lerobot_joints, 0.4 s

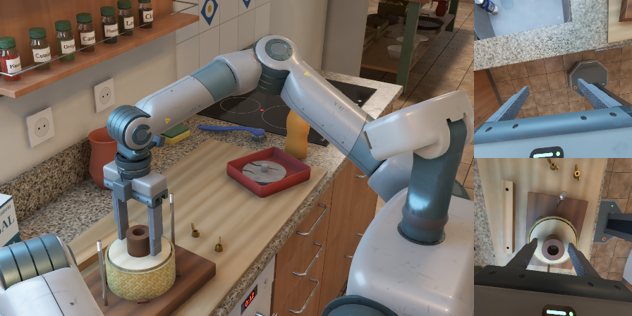R joints 118 12 -111 90 -62 77 -15, 594 9 1055, 0 0 -100, -100 9 0, 80. L joints 23 122 -5 126 125 -89 28, 329 475 1152, 0 0 -100, 0 -100 0, 128. Torso joints 668. Base. Camera -48 758 1779, 43 -77 -48, -87 -50 2
{"right_j1.pos": 118.2, "right_j2.pos": 11.5, "right_j3.pos": -110.6, "right_j4.pos": 89.9, "right_j5.pos": -61.7, "right_j6.pos": 77.3, "right_j7.pos": -14.7, "right_grip.pos": 62, "left_j1.pos": 22.8, "left_j2.pos": 121.5, "left_j3.pos": -4.6, "left_j4.pos": 125.8, "left_j5.pos": 125.4, "left_j6.pos": -88.8, "left_j7.pos": 27.7, "left_grip.pos": 100, "t1.pos": 668.0, "forward.pos": 0.0, "left.pos": 0.0, "turn_left.pos": 0.0}

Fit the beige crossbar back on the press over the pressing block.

{"right_j1.pos": 120.6, "right_j2.pos": 11.4, "right_j3.pos": -108.4, "right_j4.pos": 85.9, "right_j5.pos": -59.0, "right_j6.pos": 82.0, "right_j7.pos": -17.5, "right_grip.pos": 62, "left_j1.pos": 22.8, "left_j2.pos": 121.5, "left_j3.pos": -4.7, "left_j4.pos": 125.8, "left_j5.pos": 125.4, "left_j6.pos": -88.8, "left_j7.pos": 27.7, "left_grip.pos": 100, "t1.pos": 668.1, "forward.pos": 0.0, "left.pos": 0.1, "turn_left.pos": 0.0}
